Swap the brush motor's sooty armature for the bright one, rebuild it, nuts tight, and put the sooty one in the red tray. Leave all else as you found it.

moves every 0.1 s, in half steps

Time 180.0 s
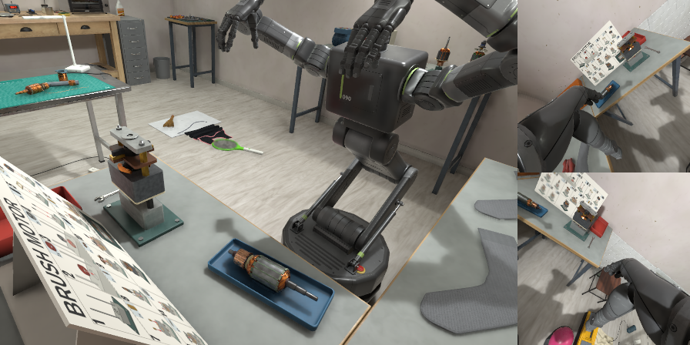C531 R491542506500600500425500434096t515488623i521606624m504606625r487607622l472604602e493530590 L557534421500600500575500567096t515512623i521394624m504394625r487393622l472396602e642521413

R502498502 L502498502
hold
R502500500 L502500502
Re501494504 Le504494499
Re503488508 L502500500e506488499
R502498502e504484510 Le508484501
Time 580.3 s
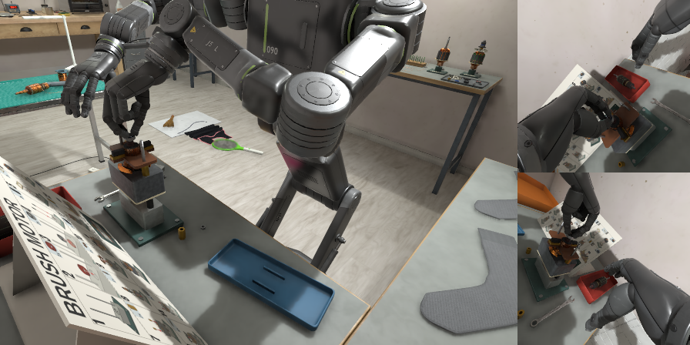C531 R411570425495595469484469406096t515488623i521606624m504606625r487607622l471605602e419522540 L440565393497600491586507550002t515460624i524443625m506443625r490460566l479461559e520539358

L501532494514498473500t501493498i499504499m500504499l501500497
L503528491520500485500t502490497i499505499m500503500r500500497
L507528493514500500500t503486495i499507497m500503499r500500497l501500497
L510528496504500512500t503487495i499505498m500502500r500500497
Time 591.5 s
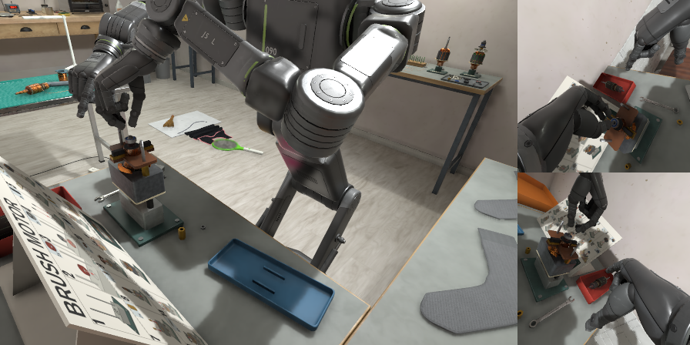C531 R411570425495595470484469406071t515488623i515606624m506543577r489540568l478539562e419522539 L440560392500600499596500527005t515463625i524443625m506444625r490460566l479461560e524537354

Rl501500496
Rm500501498l501500498
R504500499t500506502i500492502 L506498497
R516512499504500499500t500512502i500487502 L518496487499502504500
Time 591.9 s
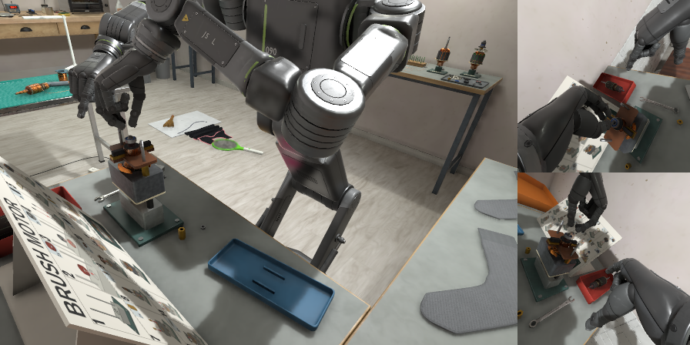C531 R411570425495595470484469406067t515491624i515601625m506544574r490540567l478539560e419522539 L440560392500600499596500527005t515463625i524443625m506444625r490460566l479461560e524537354

R531530501510502498500t500515501i500484501 L536494470499504508500
R551552502516504497500i500488500 L563492448498504514500
R567570502520506497500t500508499i500489500 L582494428497504519500
R577582500521506495500t500510500i500488500 L593508422495506521500e642520453
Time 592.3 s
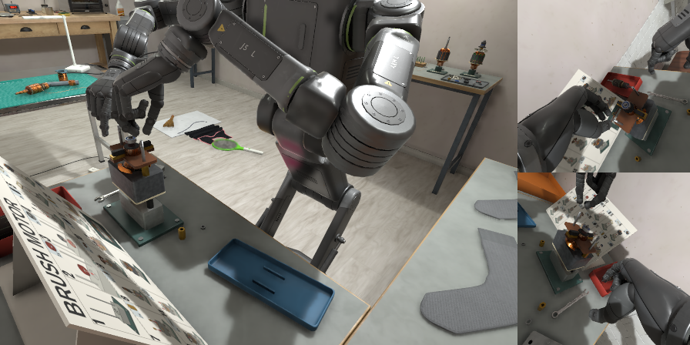C531 R419580425496598479481478404046t515504624i515586625m506544574r490540567l478539560e418526536 L449559383492600498596509525005t515463625i524443625m506444625r490460566l479461560e539540347

R579586502523506494500t500513500i500488500 L595524422494508523500e658522465
R575586502524506496500t500512500i500488500 L592540429494508523500e667524482
R574584505522506497500t500510500i500493500 L589548435496506523500
R559566503518506497500t500509500i500495500e493542455 L573542448497506519500
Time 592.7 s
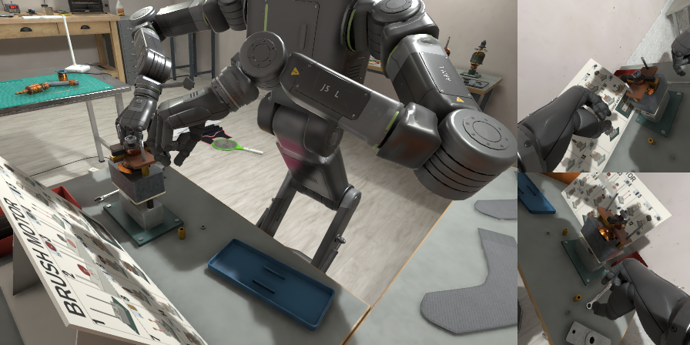C531 R436599427499600495476495403023t515519625i515571626m506544574r490540567l478539560e415536527 L469567367474597495595526519005t515463625i524443625m506444625r490460566l479461560e571545342

R543548503514504498500t500499500 L553532463498504512500
R522526501508502499500t500504499i501491498m500500499r500500498l500500499 L529518479497502507500
R508510501t500503500i500497500m500499500r500500499
Rt500505499i500497499m500499500 L500500498
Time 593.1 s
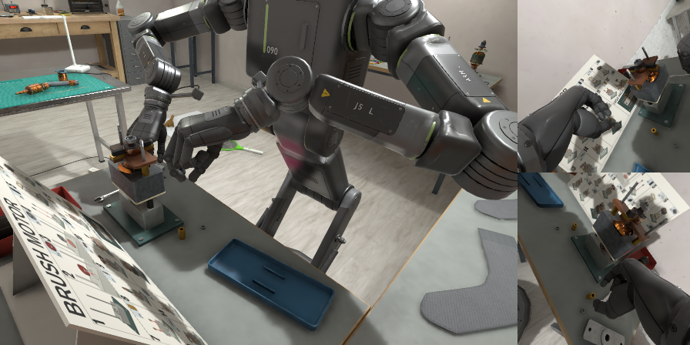C531 R440603427500600500475500403016t515524624i516566625m506543574r490540565l478539559e415540522 L474570364470595493594531517005t515463625i524443625m506444625r490460566l479461560e584545344

Rt500510498i500493498m500500498r500501498l501500498
Rt499500500i500501500m500501500r500500501l501500500 L500498500
R502498500t500504500i500497500m500501500r499500500
Rt500497501i499505501m500500502r500500502
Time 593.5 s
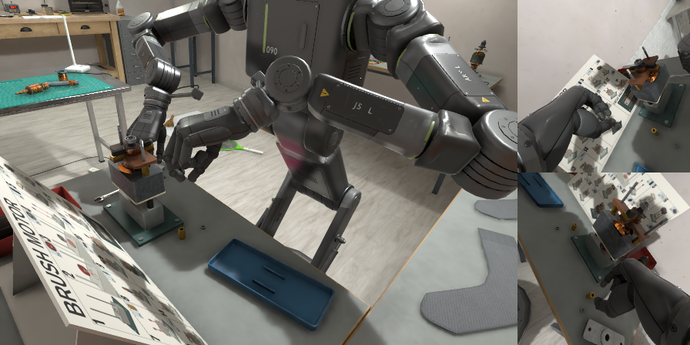C531 R440603427500600500475500403011t515528624i516564624m506544573r490540565l479539559e415540522 L474570363470595493594530517005t515463625i524443625m506444625r490460566l479461560e584545344

Ri499503501l500500501
hold
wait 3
R500500502 L498500500
hold
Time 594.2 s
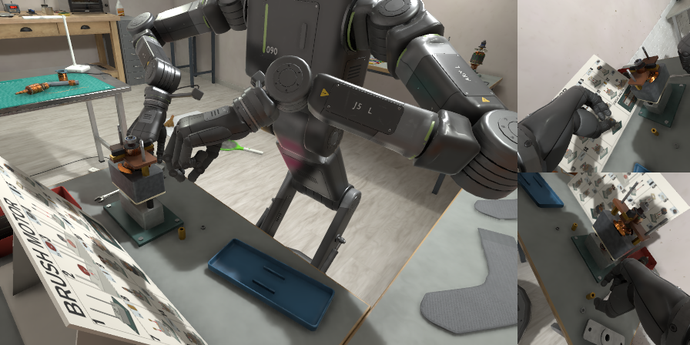C531 R440603427500600500475500403014t515526624i515567625m506543575r490540566l479539560e415540522 L473570363470595493594530517005t515463625i524443625m506444625r490460566l479461560e584545344

hold
hold
R500514500500504500500
R498528502500510500500
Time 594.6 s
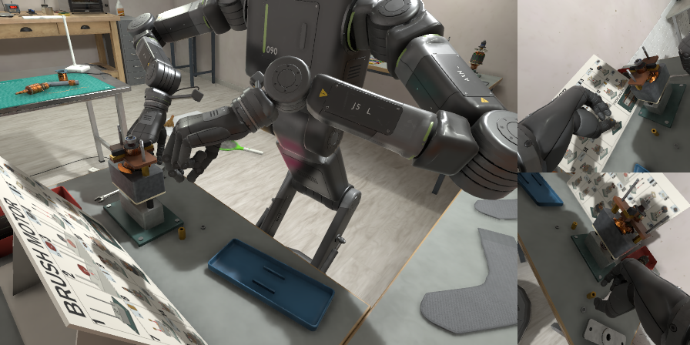C531 R440605427500600500473500404014t515526624i515567625m506543575r490540566l479539560e415540522 L473570363470595493594530517005t515463625i524443625m506444625r490460566l479461560e584545344

R500540502500512500500
R500538502500512500500
R500534500
R500524500500504500500
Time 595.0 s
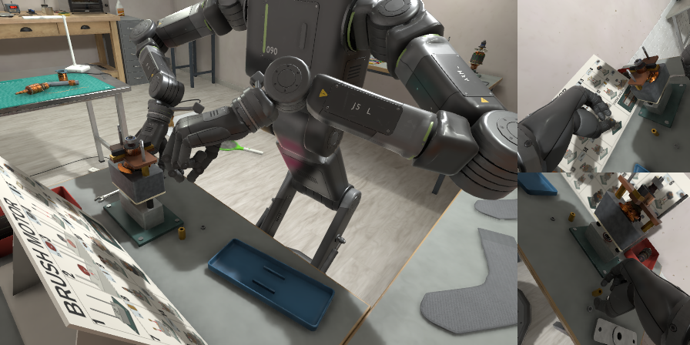C531 R439613427500600500467500406014t515526624i515567625m506543575r490540566l479539560e417545521 L473570364470595493594530517005t515463625i524443625m506444625r490460566l479461560e584545344

hold
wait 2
Rt500502500i500497500
Rt500505500i500495500
Ri501494500
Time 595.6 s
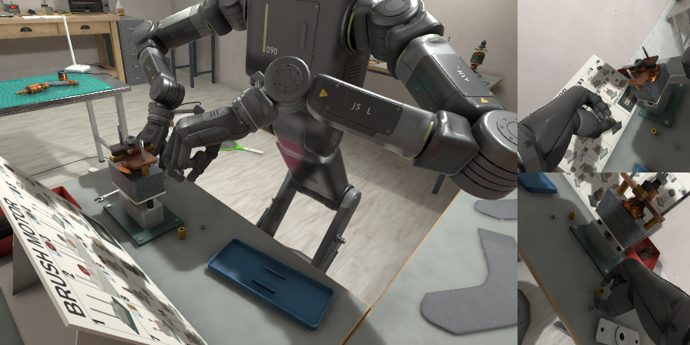C531 R439614427500600500466500406012t515528624i515565626m506543575r490540566l479539560e417546521 L473570363470595493594530517005t515463625i524443625m506444625r490460566l479461560e584545344

Rt500504500i501494500
Rt500503500i501494500
Rt499503500i500494500
Rt499503500i500494500
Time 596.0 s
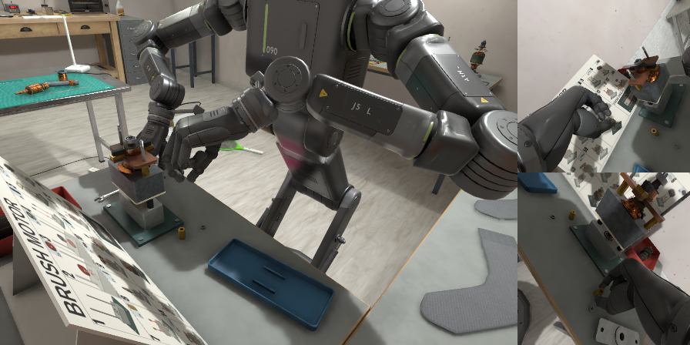C531 R439614427500600500467500406004t515532624i516558626m506543575r490540566l479539560e417546521 L473570363470595493594530517005t515463625i524443625m506444625r490460566l479461560e584545344

Rt499500500i500498499
Rt501505499i501495498m500500499r500500499l500500499
Rt501508498i501493497m500500497r500500497l500500497
R500500500t502508498i501494498l501500497
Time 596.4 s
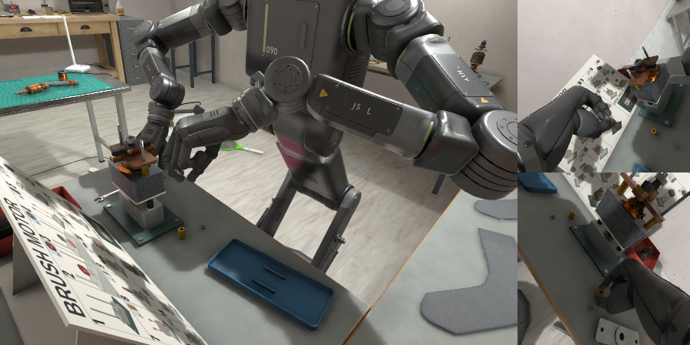C531 R439614427500600500466500406003t515532624i516557625m506543573r490540565l479539559e417546521 L473570363470595493594530517005t515463625i524443625m506444625r490460566l479461560e584545344

Rt501508498i501493498m500500497r500500497
Rm500500497r500500497l501501497
Rm500500497
Rm500500497r500500497
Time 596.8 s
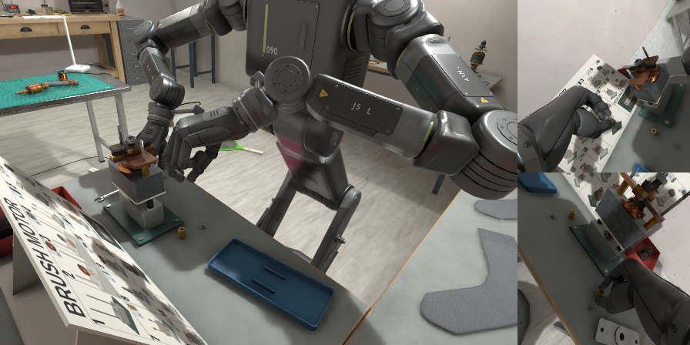C531 R439614427500600500466500406002t515533624i516557626m506544570r491540562l479540556e417546521 L473570363470595493594530517005t515463625i524443625m506444625r490460566l479461560e584545344

Rm500500497r499500497l500500498
R500492500
R500480500m500500497r500501498l500501498
R500458500
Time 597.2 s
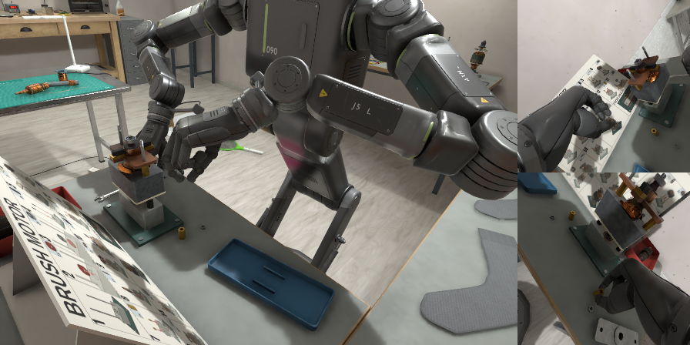C531 R439612427500600500467500406002t515533624i516557626m507544567r490540559l479540553e417545521 L473570363470595493594530517005t515463625i524443625m506444625r490460566l479461560e584545344

R500434502
R500410502m500501499r499501499
R498390502
R498378502500498500500e484444503
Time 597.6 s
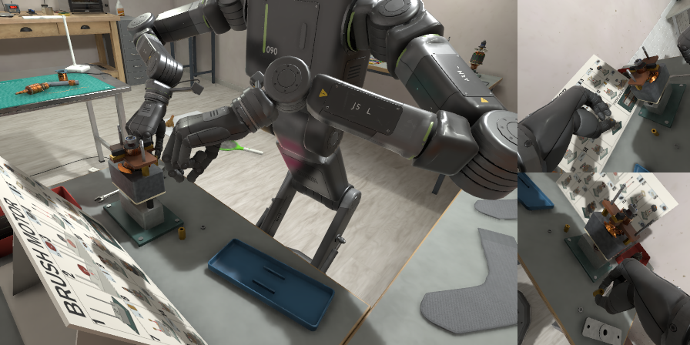C531 R439597428500600500466500406003t515533624i516557626m507545565r490542558l479541552e415539523 L473570363470595493594530517005t515463625i524443625m506444625r490460566l479461560e584545344

R498376502e486442498
R498378500e487446494
R498378500
R497380492502498500500
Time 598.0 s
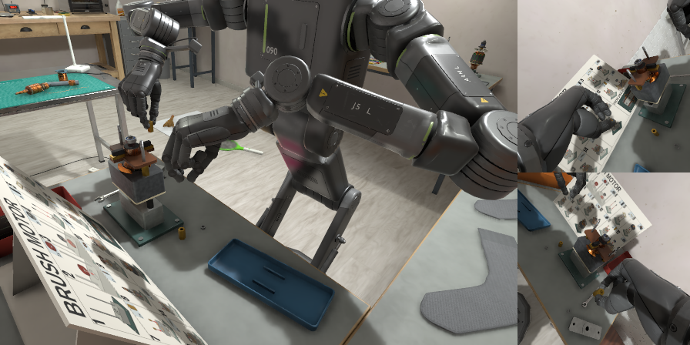C531 R438573428500600500467500406003t515533624i516557626m507545565r490542558l479541552e412528523 L473570363470595493594530517005t515463625i524443625m506444625r490460566l479461560e584545344

R494386477502496500500
R487408445500494500500
R480440412500492500500
R477474392500492500500
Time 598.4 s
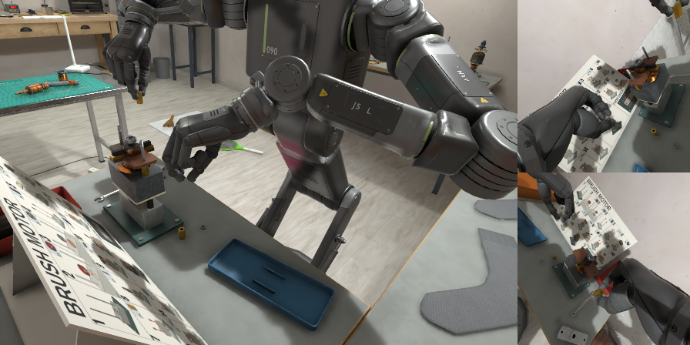C531 R436555419500600500471500404003t515533624i516557626m507545565r490542558l479541552e408523511 L473570364470595493594530517005t515463625i524443625m506444625r490460566l479461560e584545344

R474494389500492500500e490502398
R477512408500494500500
R485528446
R495532479
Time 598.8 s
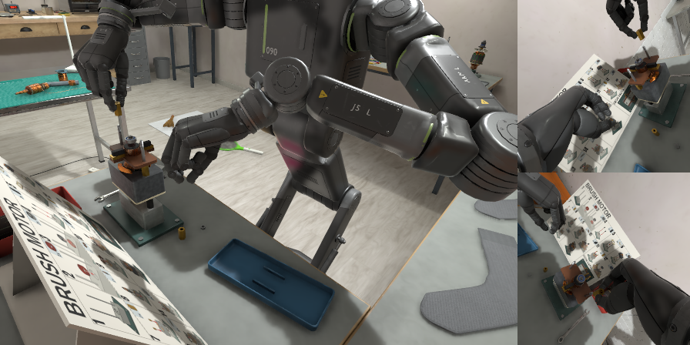C531 R432556401500600501475501403003t515533624i516557626m507545565r490542558l479541552e407525495 L473571363470595494594530517005t515463625i524443625m506444625r490460566l479461560e584545344

R500520498
R500506502
hold
hold
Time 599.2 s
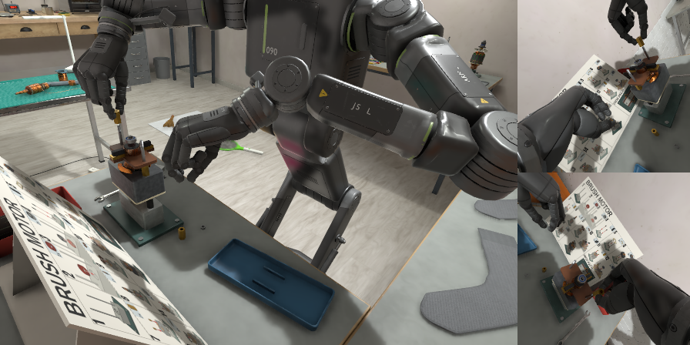C531 R431559400500600501475501403003t515533624i516557626m507545565r490542558l479541552e408526495 L473570363470595493594530517005t515463625i524443625m506444625r490460566l479461560e584545344

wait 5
R503496504
hold
hold
R500498502
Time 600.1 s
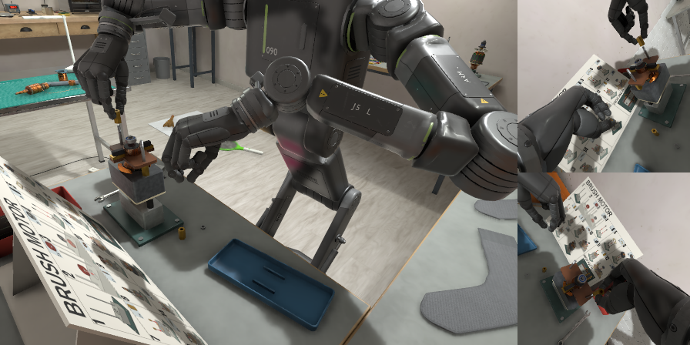C531 R432559400500600501475501403003t515533624i516557626m507545565r490542558l479541552e407526495 L473570363470595493594530517005t515463625i524443625m506444625r490460566l479461560e584545344

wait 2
R502502502
R502506502502500500500
R502508502
R500506500
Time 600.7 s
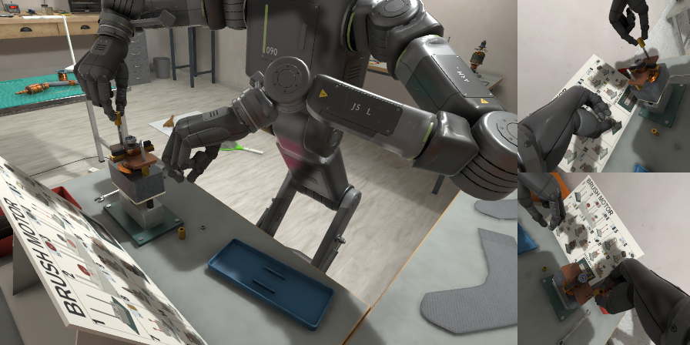C531 R432560400500600501475501403003t515533624i516557626m507545565r490542558l479541552e408526495 L473570363470595493594530517005t515463625i524443625m506444625r490460566l479461560e584545344

R500506500
R502506502
hold
hold
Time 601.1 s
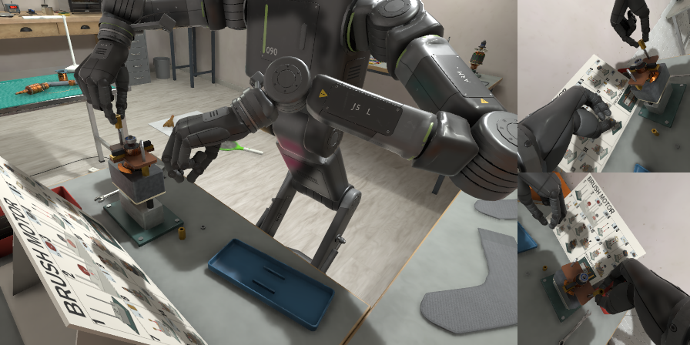C531 R432562400500600502475502403003t515533624i516557626m507545565r490542558l479541552e408527495 L473571363470595493594530517005t515463625i524443625m506444625r490460566l479461560e584545344

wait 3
R500498502
hold
hold
R502510502
R502522502
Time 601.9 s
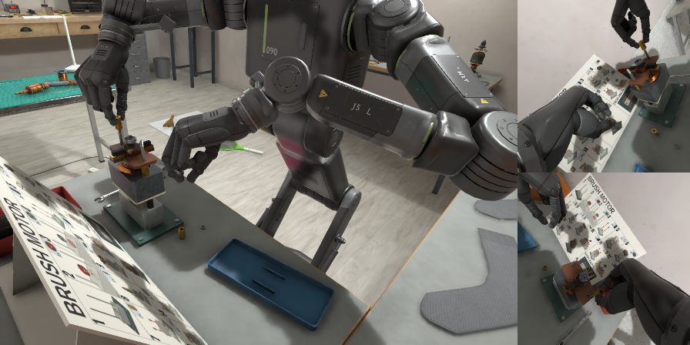C531 R432563400500600502475502403003t515533624i516557626m507545565r490542558l479541552e408527495 L473570363470595493594530517005t515463625i524443625m506444625r490460566l479461560e584545344

R500530502
R500530502
R500528502
R502526502
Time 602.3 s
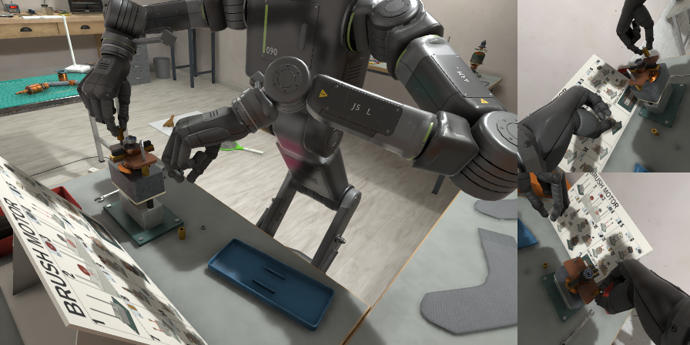C531 R432569400500600502475502403003t515533624i516557626m507545565r490542558l479541552e408530496 L473571363470595493594530517005t515463625i524443625m506444625r490460566l479461560e584545344

R502520502
R500512502
hold
R500500502
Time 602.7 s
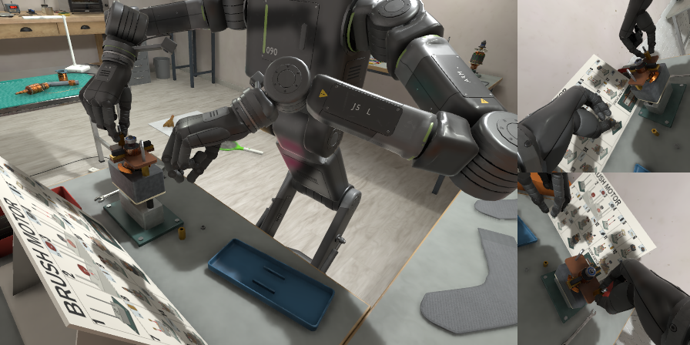C531 R431571400500600502475501403003t515533624i516557626m507545565r490542558l479541552e409532496 L473571363470595493594530517005t515463625i524443625m506444625r490460566l479461560e584545344

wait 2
Lt500501500i500498501
R502498502 Lt500512502i500486504m499506494
Lt499529502i497469503m499516475
Lt500541500i494460499m499514459
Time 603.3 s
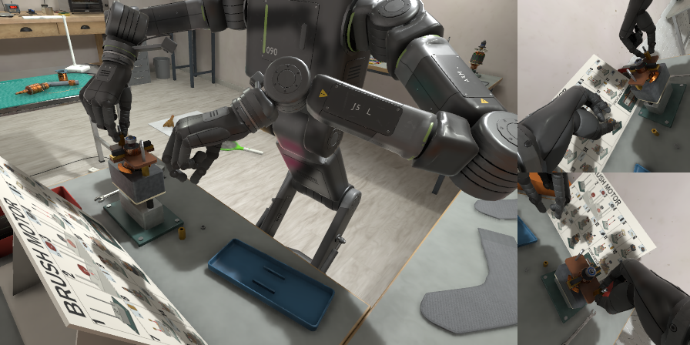C531 R432571400500600502475501403003t515533624i516557626m507545565r490542558l479541552e409532496 L473571363470595493594530517013t515469626i524435628m506448622r490460566l479461560e584545344

Lt501538496i495466495m501505459
Lt501524496i494480495m501498476
hold
Lm500499497
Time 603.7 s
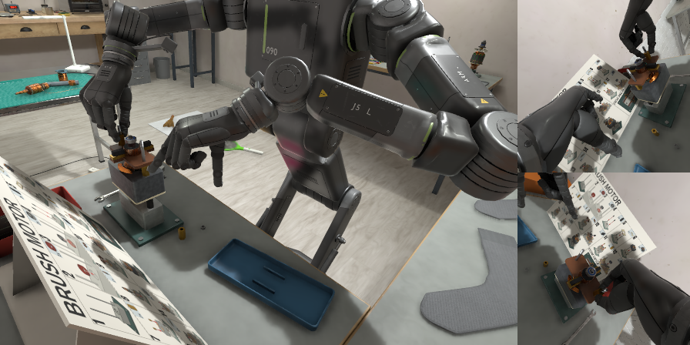C531 R432571400500600502475501403003t515533624i516557626m507545565r490542558l479541552e409532496 L473570363470595493594530517069t515511623i516397625m506457576r490460566l479461560e584545344

Li499498499
hold
hold
Rt501505499i501496499 L497514507502492498500t500491502i500503501
Rt500501500i500499500 L492532513505484493500t500485502i500508501
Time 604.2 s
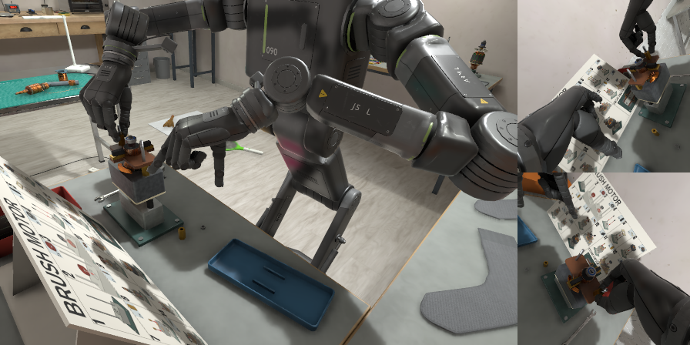C531 R432571400500600502475501403003t515533624i516557626m507545565r490542558l479541552e409532496 L473571363471595493593530519069t515511623i516398625m506457575r490460566l479461560e583546344

Rt500499500i500501500 L486556525508474487500t500485501i500512500
R500496502t500498500i500501500 L480570529509466480500t500489500
R500480502t500498500i500502500 L477582536511458478500t500491499
R500460502t500497500i499503500 L475588536510456476500t499489500i499505499e411560536
